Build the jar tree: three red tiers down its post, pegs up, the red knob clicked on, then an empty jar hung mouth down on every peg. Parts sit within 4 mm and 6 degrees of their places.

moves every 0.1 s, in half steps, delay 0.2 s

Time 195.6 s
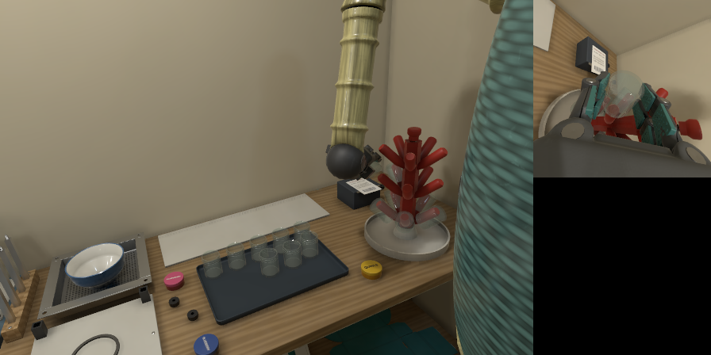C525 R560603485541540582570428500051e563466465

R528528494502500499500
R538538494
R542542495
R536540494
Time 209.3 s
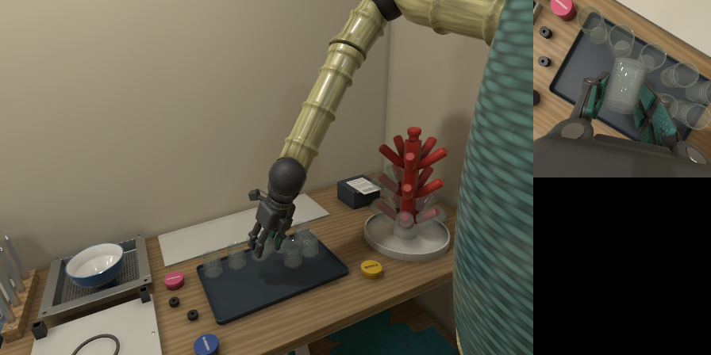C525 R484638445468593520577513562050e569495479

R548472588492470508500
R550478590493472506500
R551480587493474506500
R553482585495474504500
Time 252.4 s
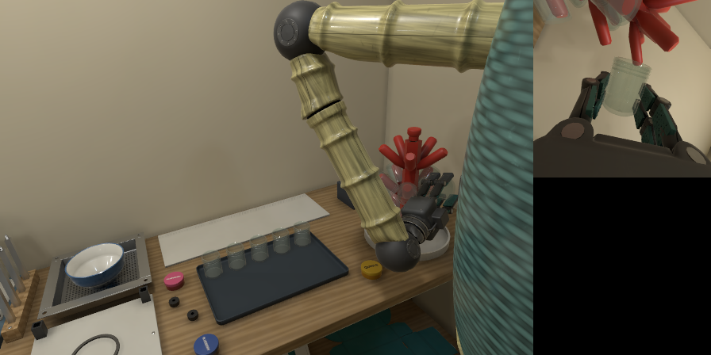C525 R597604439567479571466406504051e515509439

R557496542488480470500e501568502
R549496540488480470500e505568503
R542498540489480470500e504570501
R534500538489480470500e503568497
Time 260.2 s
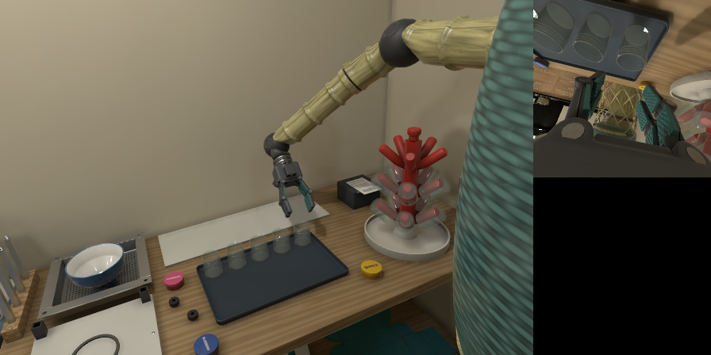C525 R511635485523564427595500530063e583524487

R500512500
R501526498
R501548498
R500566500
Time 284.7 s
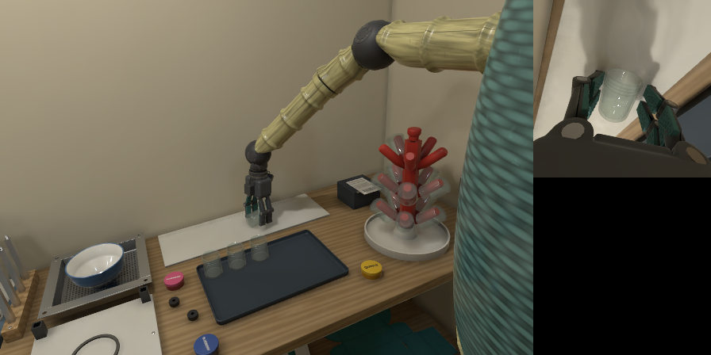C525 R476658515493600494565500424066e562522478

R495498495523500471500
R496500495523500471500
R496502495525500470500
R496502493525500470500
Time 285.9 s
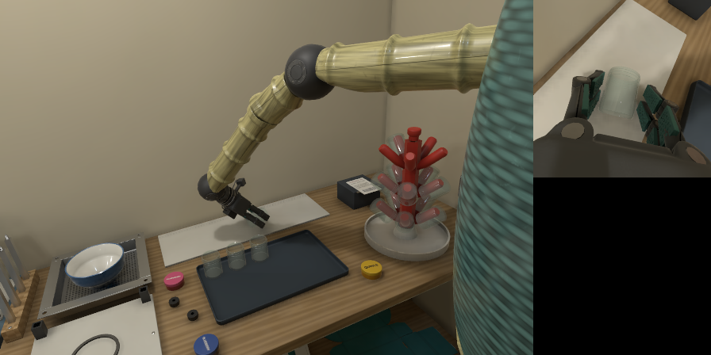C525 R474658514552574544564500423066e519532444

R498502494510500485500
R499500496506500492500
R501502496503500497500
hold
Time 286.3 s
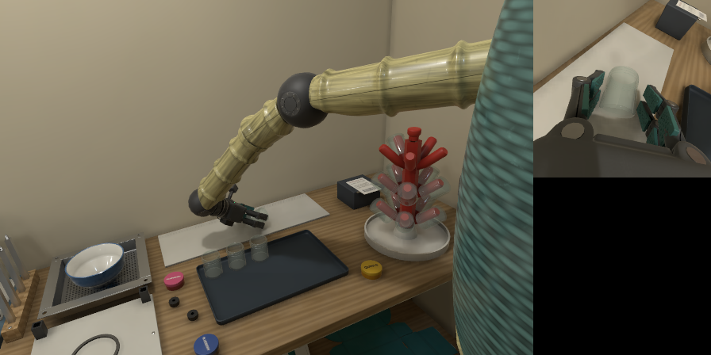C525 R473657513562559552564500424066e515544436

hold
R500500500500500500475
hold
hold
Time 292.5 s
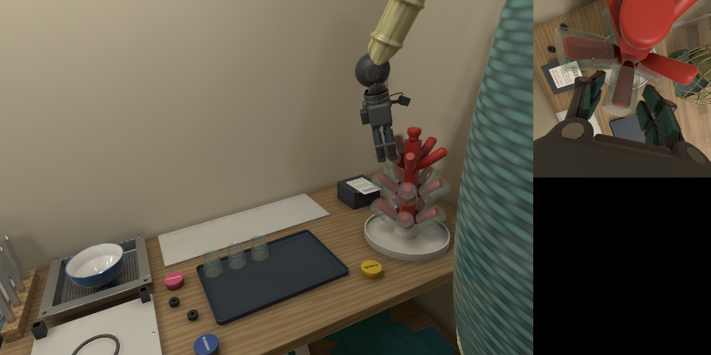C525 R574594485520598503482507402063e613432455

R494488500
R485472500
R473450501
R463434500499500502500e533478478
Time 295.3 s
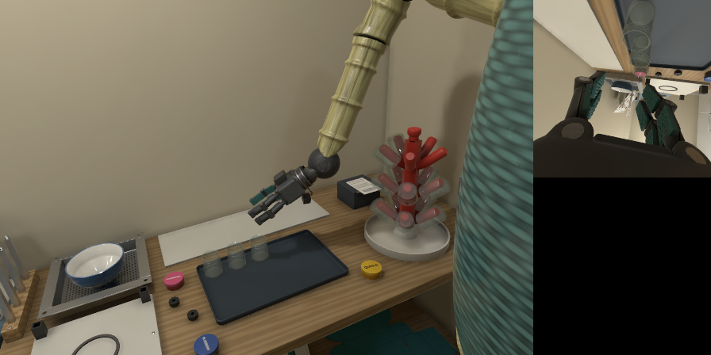C525 R480628469416554500499498400063e581486481

R501520496501500504500
hold
hold
hold
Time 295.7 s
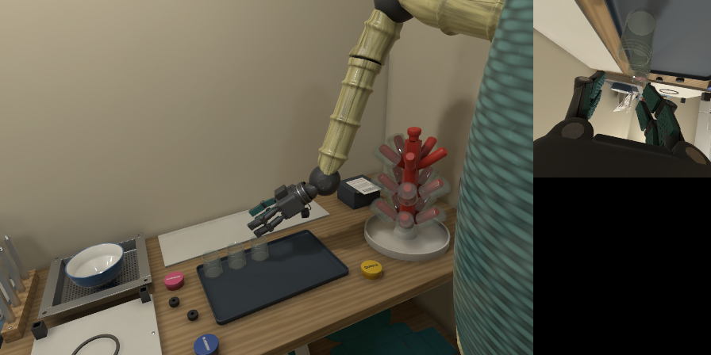C525 R479635469414550501499500400063e577497482

hold
R502512499
R499528498
R499550498
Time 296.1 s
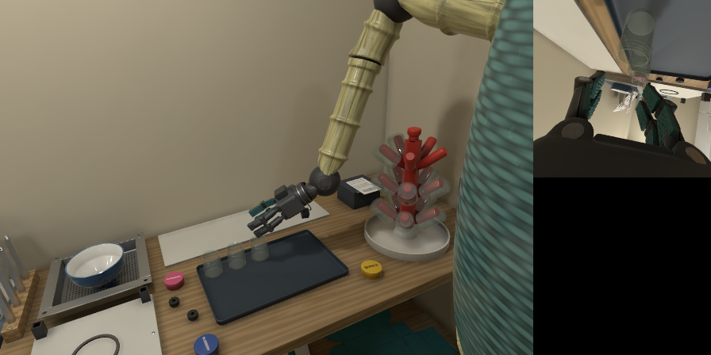C525 R479635469414550501499500400063e577497482

R500566500
R500566500
R501554498
R501536498
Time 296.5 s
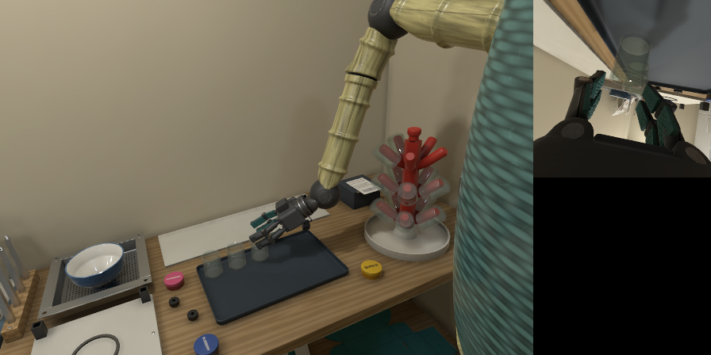C525 R479648469414550501499500400063e574506483

R500522500
R500508500
hold
hold
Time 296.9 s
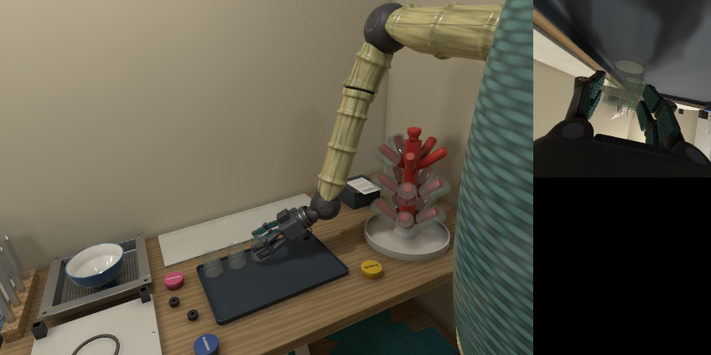C525 R479655469414550501499500400063e572514483

R500500500500500500479
hold
hold
hold
hold
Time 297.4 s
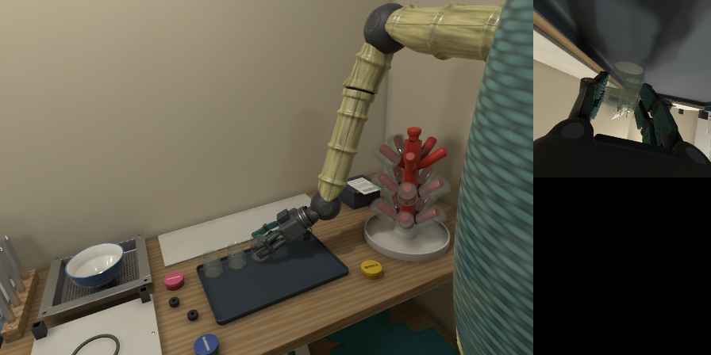C525 R479655469414550501499500400051e572514483

hold
R499486498
R500470500e509474502
R501454502498502492500e508450498
R499446502496504485500e502428491
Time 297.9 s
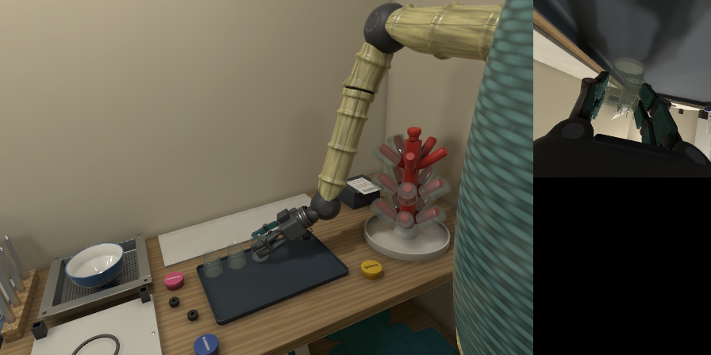C525 R479655469414550501499500400051e572514483

R498456507491506475500
R496474516489508468500
R497488519490508463500
R498496521490508463500
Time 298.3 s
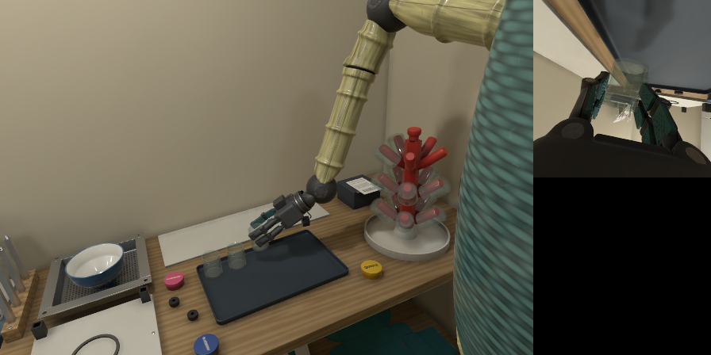C525 R479644470419559501496497400051e572500481

R500500521490506463500
R503504518490506463500
R505506519492506463500
R506508515491506461500
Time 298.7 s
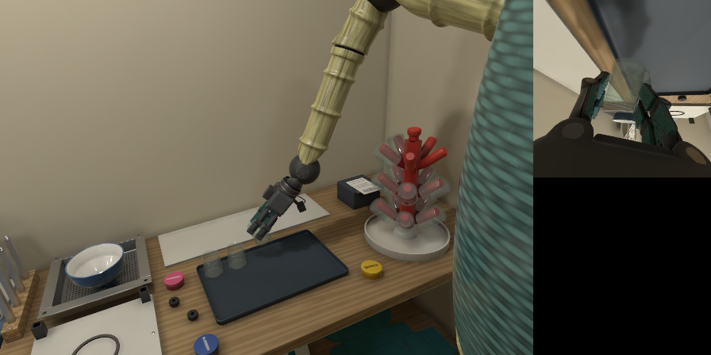C525 R479643475439579499489490401051e567490476

R507510510492506463500
R511512509492504463500
R513512509492504463500
R514510504494504462500
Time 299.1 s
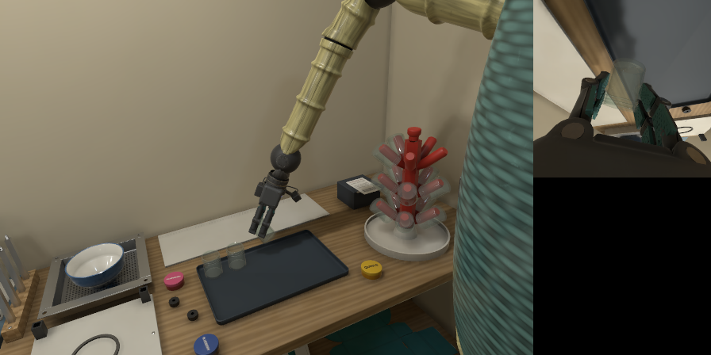C525 R480645478463593496481488403051e562488474

R517510501494504462500
R520510497494504462500
R525512491494504462500
R528512488496504462500
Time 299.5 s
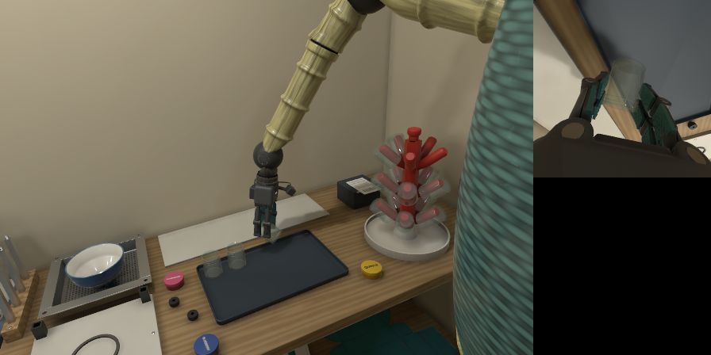C525 R484647479490599491474488404051e555490470

R529510486496504462500
R532508481496504462500
R535510476496504464500
R531510477497502466500
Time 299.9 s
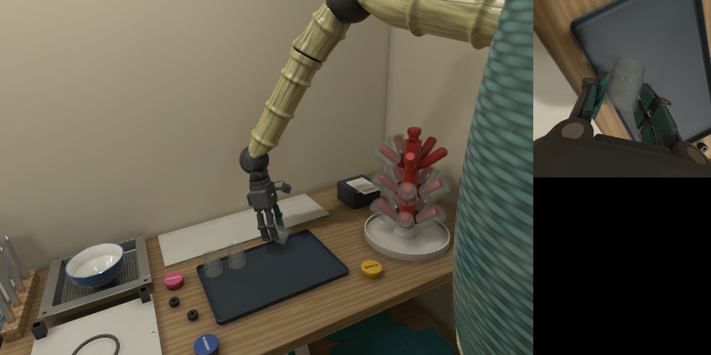C525 R490650477518597486468492406051e545495465

R524514481498502469500
R515520486498502478500
R506530492499502488500e484544496
R504538499
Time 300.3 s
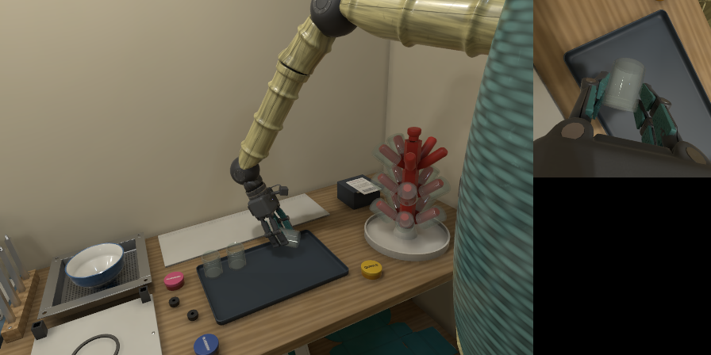C525 R497652473542589483464499407051e536501459

R501530502
R500518500
hold
hold
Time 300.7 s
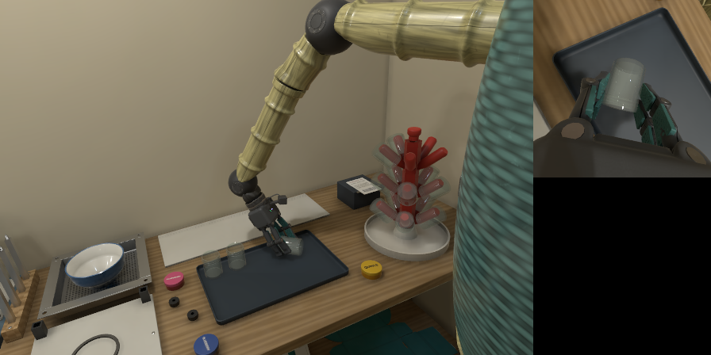C525 R498659472547586481463500407051e533509459

hold
hold
R500502500500500500515
hold
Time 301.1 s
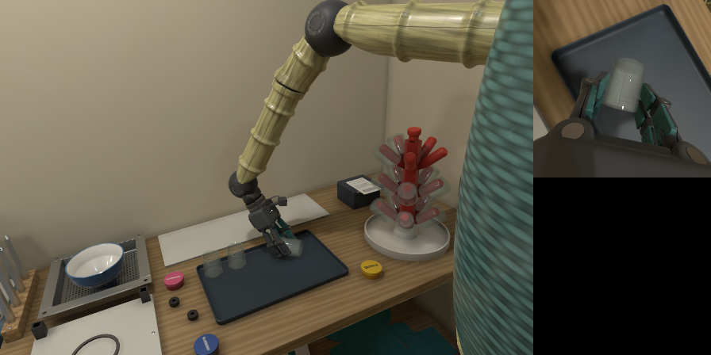C525 R498660472547587482464500407051e533510458

R499500498
hold
R500498500501500502500
R502498499502500506500
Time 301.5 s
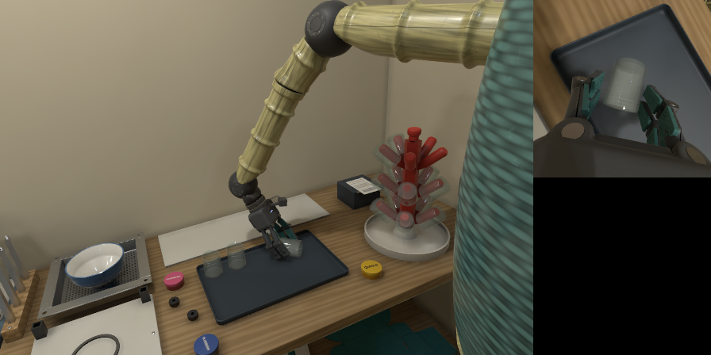C525 R498660472547586482464500407066e533510458

R502498499506500513500
R504498499510500520500
R506496498512500528500
R507498496511500532500
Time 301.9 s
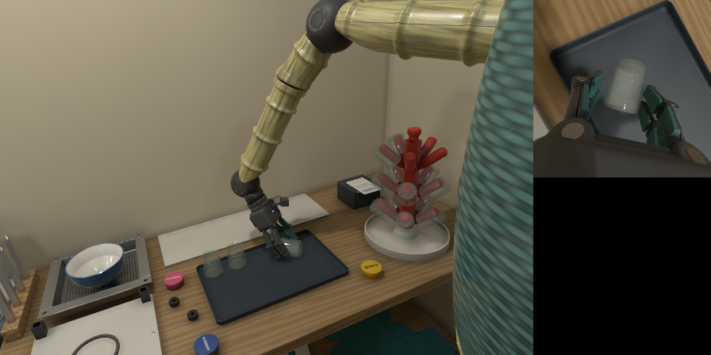C525 R498660472542589483464500407066e534507459

R505496496512500534500
R505496496514500534500
R506498498513500532500
R505498496513500532500
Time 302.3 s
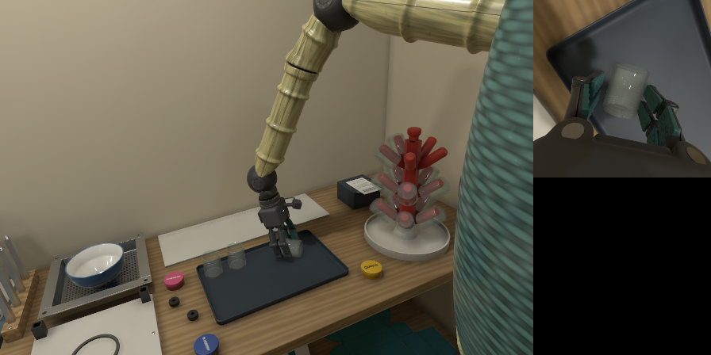C525 R499660471520598492464500407066e539496460

R506498498514500534500
R507498496514500534500
R505496496511500532500
R505498496511500532500
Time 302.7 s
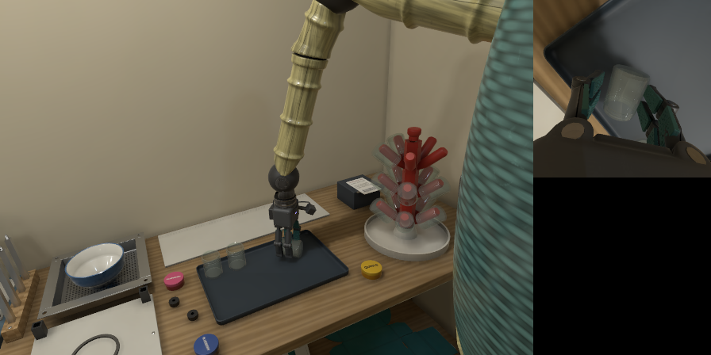C525 R500659471499600501464500407066e537487457

R506498498514500534500e437506439
R506498498514500534500
R505498496514500534500
R505500496514500534500
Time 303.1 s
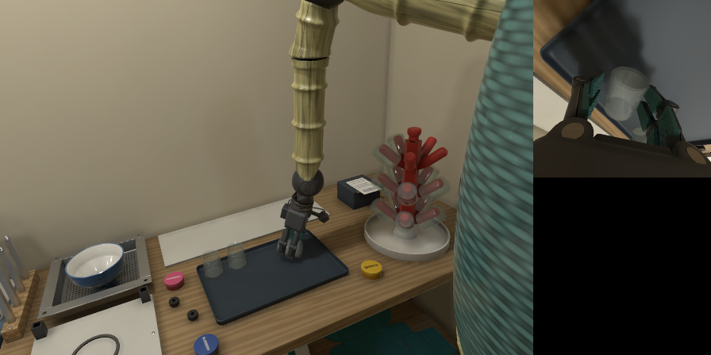C525 R502659470474596510464500407066e527485446

R506500498514500534500
R506498498512500530500
R505500496511500524500
R504500499509500516500
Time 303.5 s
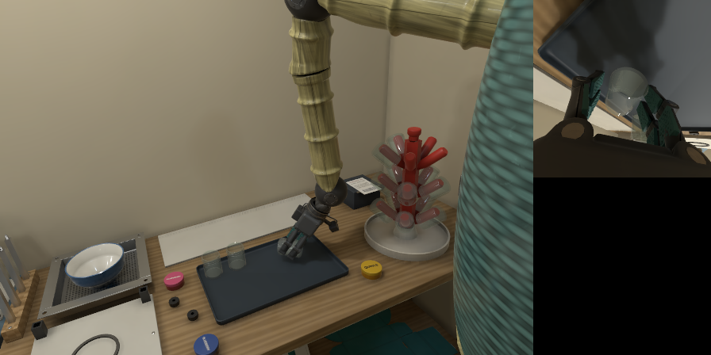C525 R503659470448583520464499407066e522492442

R504500499505500509500
hold
hold
hold
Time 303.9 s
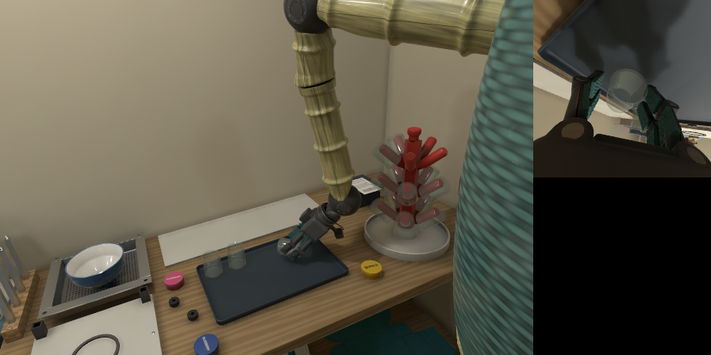C525 R504658469438575524464500407066e522497444

R498500499500500500475
hold
R500500500
hold
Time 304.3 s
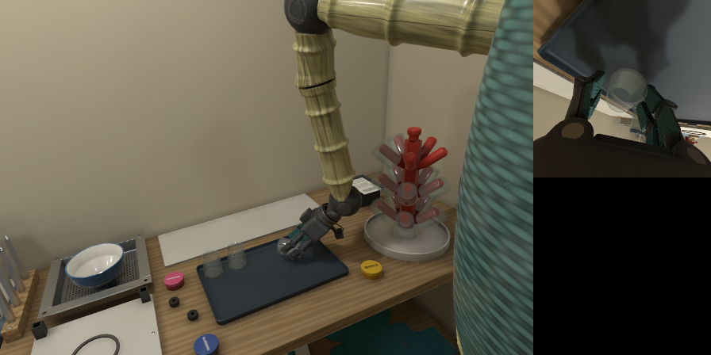C525 R504659469438574524464500407055e522497444

hold
hold
R500486500
R500472500e499472490
R502458499498492499500e509456495
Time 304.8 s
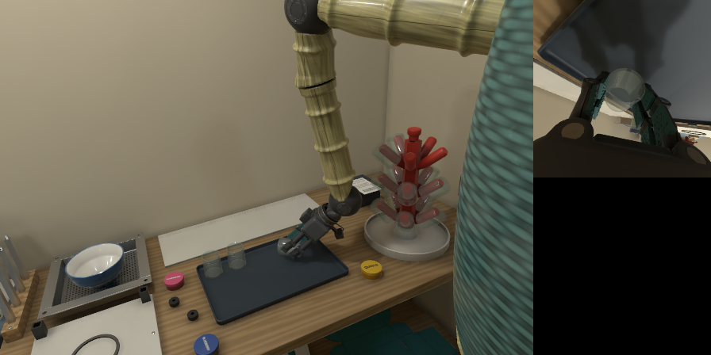C525 R504658469438574524464500407050e522497444

R504448499496482495500
R508444506494474493500
R513444511492468492500
R521436515493464491500
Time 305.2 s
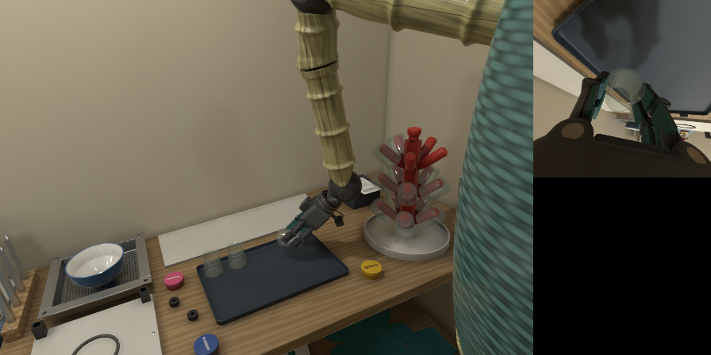C525 R504649469438576518472500404050e524488443

R528428519495462491500e556426515
R536420523495462491500e557424509
R541416528495464491500e550426501
R548414532497466490500
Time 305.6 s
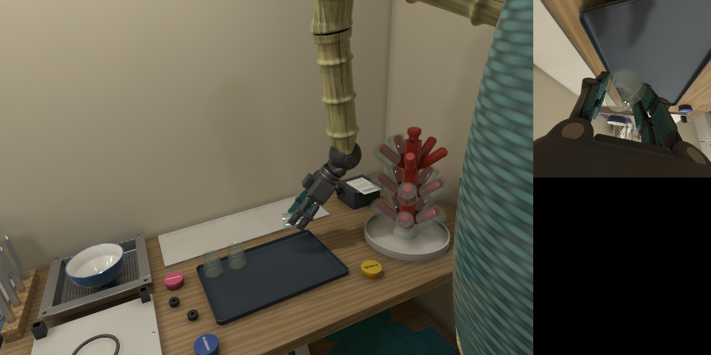C525 R509636473440580500495497400050e535472447

R552414531499468490500
R554414531499470490500
R556414530501472489500
R562418530501474489500
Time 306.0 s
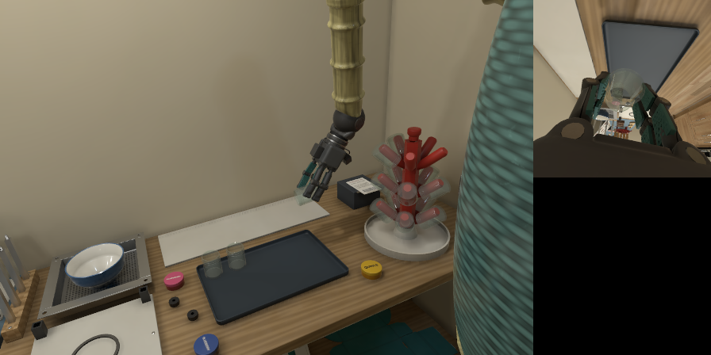C525 R520615480449584483523495403050e544457445

R564422530502476491500
R568424529504478491500
R570426528506480490500
R574428527506482490500
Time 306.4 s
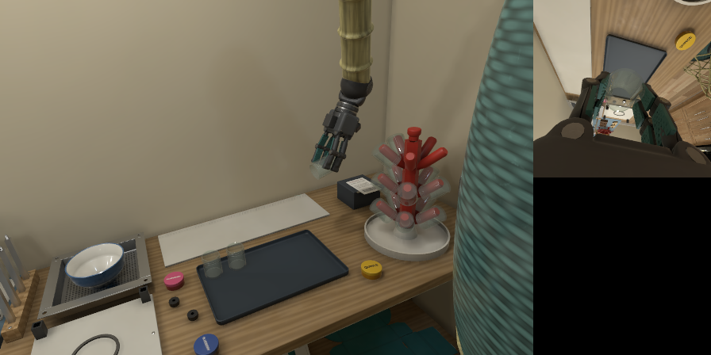C525 R534598487459588476541494409050e546446438

R576430527506484490500
R580434526506486490500
R584438524507488490500e522468481
R587442521509490489500e522470483
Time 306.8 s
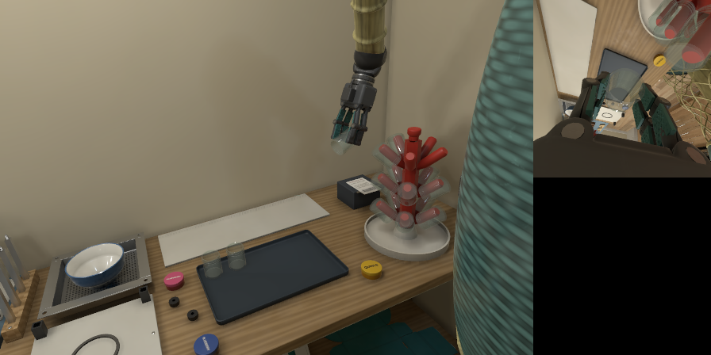C525 R548584492467591476551495414050e549438432

R591446520509492487500e519474484
R594452517509494487500e517478487
R597460514509494487500e518482489
R601466511511498487500
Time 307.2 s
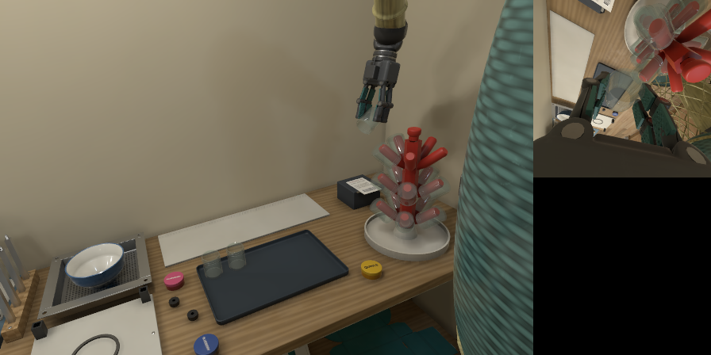C525 R570570498477595480557497418050e554431428

R603474511511500487500
R605486506511502487500
R606498502512504484500e519494509
R603514496512508484500
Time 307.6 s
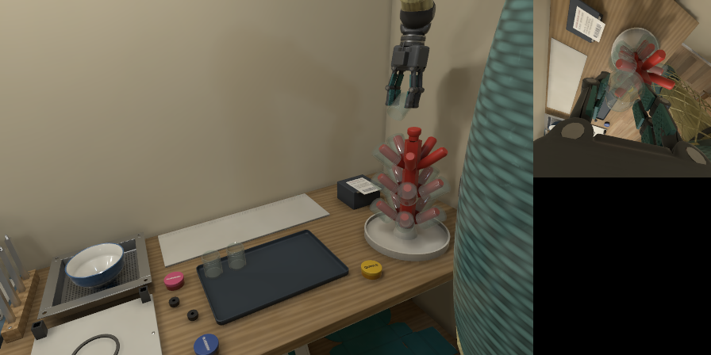C525 R593563500486598488558498418050e559427427

R599530491512508484500
R580550488512510484500
R557562488510510485500e510520535
R530552489507508490500e504518528
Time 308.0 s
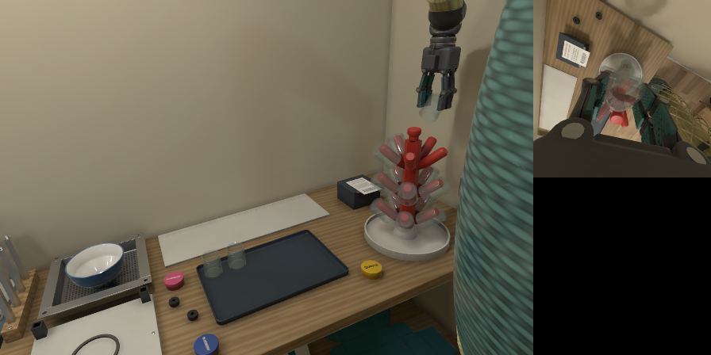C525 R612567500495600496554499416050e563427430

R510536493504504493500e497516518
R501518496e496510507
hold
R499498498
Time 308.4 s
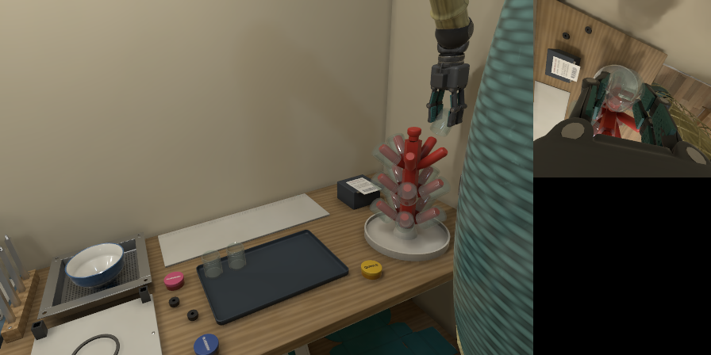C525 R620579498503600502549500413050e565431437

hold
R498500499
R493504496500502500500
R485512492502502501500
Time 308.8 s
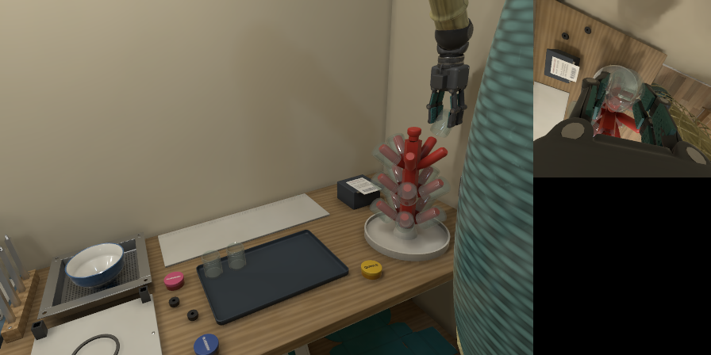C525 R620579498503600502549500413050e564431437

R475526486
R467538480
R463542479
R466538481
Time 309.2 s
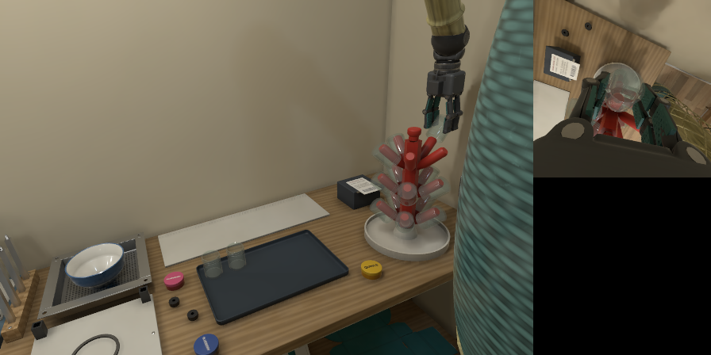C525 R616583496503600503548501412050e564432437

R475532486e501508510
R485528490e508506514
R492520494e508506512
R495512497e504504507
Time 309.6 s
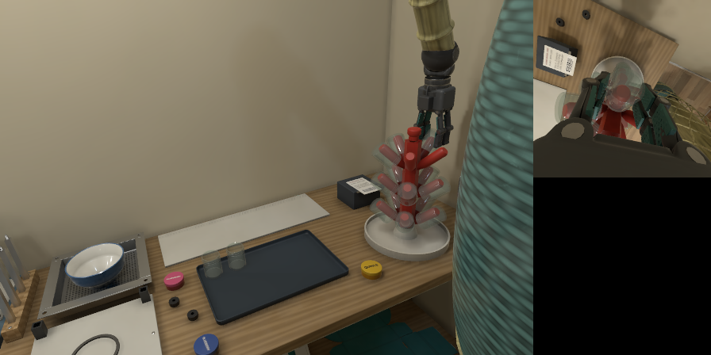C525 R610592492503600503548501412050e562434439

Re501502502
hold
hold
hold
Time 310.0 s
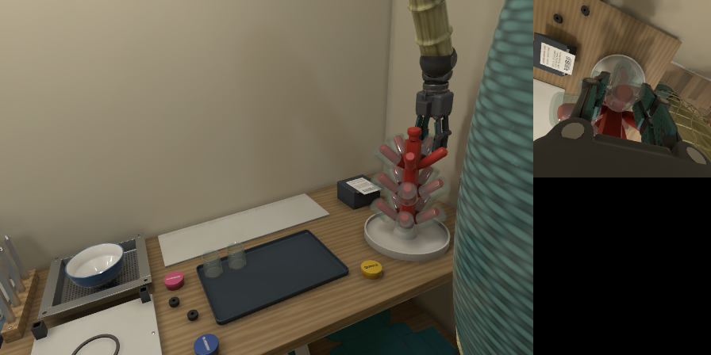C525 R609594492503600503548501412050e563435441

R499500498500500500512
hold
hold
hold
